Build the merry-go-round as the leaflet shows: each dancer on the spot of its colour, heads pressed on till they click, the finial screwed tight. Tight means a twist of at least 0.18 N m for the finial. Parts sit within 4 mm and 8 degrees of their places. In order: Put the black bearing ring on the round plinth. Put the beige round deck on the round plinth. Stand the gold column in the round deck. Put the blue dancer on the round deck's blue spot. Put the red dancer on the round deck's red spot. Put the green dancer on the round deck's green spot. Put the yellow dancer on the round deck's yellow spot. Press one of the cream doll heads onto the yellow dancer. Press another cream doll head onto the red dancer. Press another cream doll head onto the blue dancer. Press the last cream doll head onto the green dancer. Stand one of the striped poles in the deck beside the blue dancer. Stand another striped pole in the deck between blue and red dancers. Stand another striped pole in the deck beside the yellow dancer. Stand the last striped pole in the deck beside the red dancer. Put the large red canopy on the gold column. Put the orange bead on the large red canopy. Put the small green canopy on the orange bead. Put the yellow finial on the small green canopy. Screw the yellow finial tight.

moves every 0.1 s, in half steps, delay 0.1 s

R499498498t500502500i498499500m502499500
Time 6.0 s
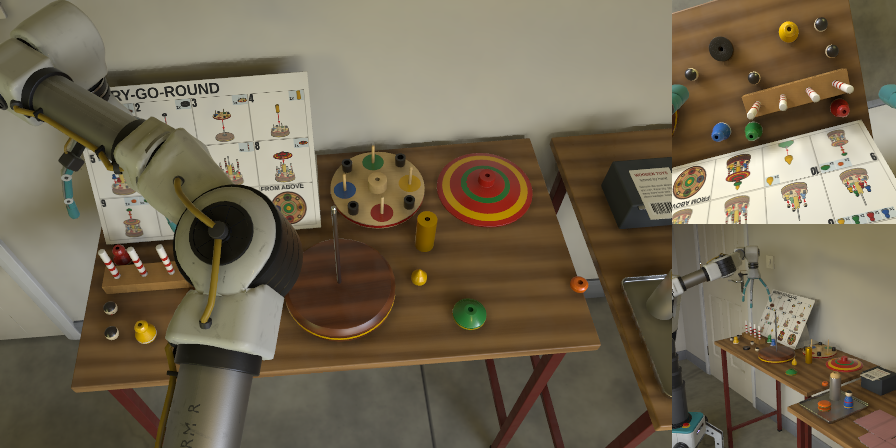C554 R416685400500600500424500565175t500404700i583548700m417548700e476617329

Rt500507500i493496501m507496501
Rt500511501i477487506m523487506
Rt500512501i474485506m526485506
Rt500514501i474485504m526485504
Rt500513501i474485502m526485502
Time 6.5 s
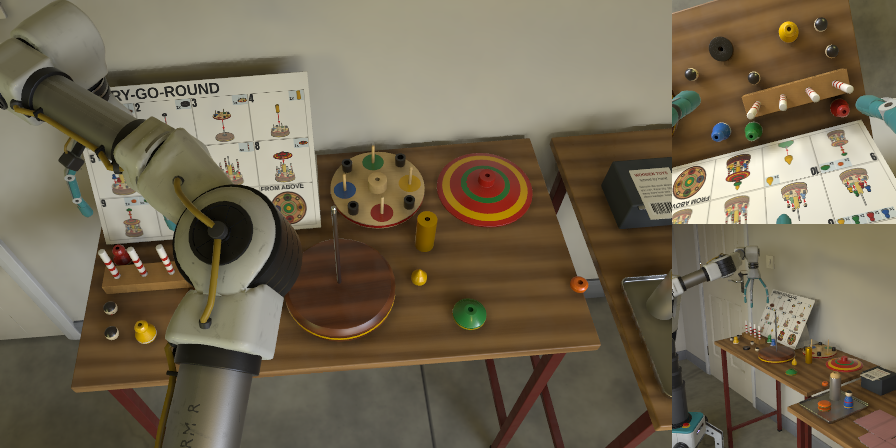C554 R416685400500600500424500565138t500416701i562536705m438536705e475617329

Rt500513500i474485500m526485500
Rt500511499i474485498m526485498
Rt500510498i478487496m522487496
Ri484491495m516491495
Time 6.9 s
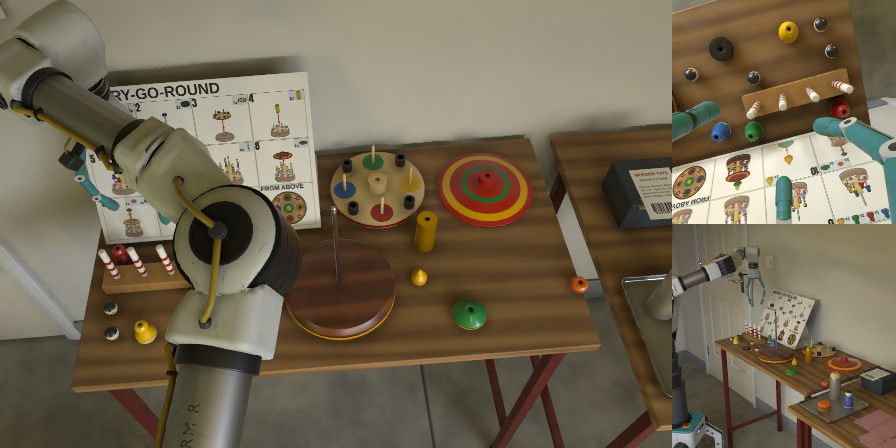C554 R416685400500600500424500565073t500434701i527516706m473516706e475617329

Ri489494495m511494495
hold
Ri498499499m502499499
hold
